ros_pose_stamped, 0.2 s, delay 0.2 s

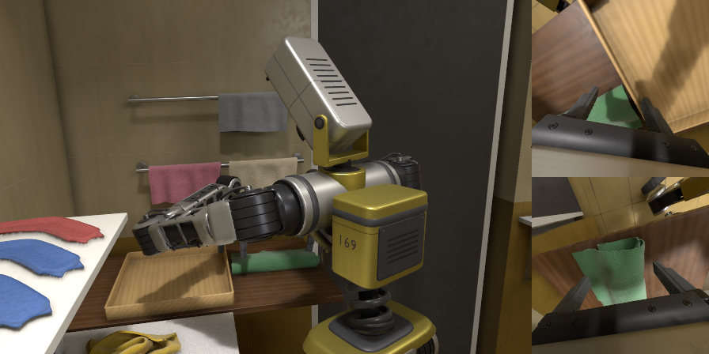R 370 -164 78, 7 16 -99, -90 43 1, 110. L 421 83 89, 0 0 -100, 91 43 0, 75. Base. Camera -545 582 571, 82 -53 -23, -55 -83 -3
right_pose: {position: {x: 0.3702, y: -0.1640, z: 0.0781}, orientation: {x: -0.531, y: 0.843, z: 0.049, w: 0.071}}
right_gripper: {position: 0.1100}
left_pose: {position: {x: 0.4215, y: 0.0828, z: 0.0886}, orientation: {x: 0.536, y: 0.844, z: 0.000, w: 0.001}}
left_gripper: {position: 0.0747}
base: {forward: 0.0000, left: 0.0000, turn_left: 0.000}

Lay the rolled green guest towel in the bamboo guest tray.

left_pose: {position: {x: 0.4356, y: 0.0670, z: 0.0886}, orientation: {x: 0.645, y: 0.765, z: 0.000, w: 0.001}}
left_gripper: {position: 0.0877}
base: {forward: -0.0001, left: 0.0000, turn_left: 0.000}
